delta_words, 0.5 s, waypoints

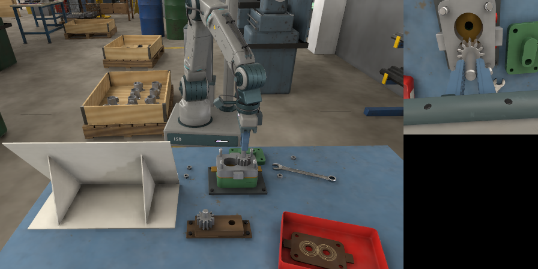R 131 485 758, -1 100 0, 0 0 100, 16. Base. Camera 635, -1 51 86, 100 1 0

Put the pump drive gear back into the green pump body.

R down 17 close 15 B500500500
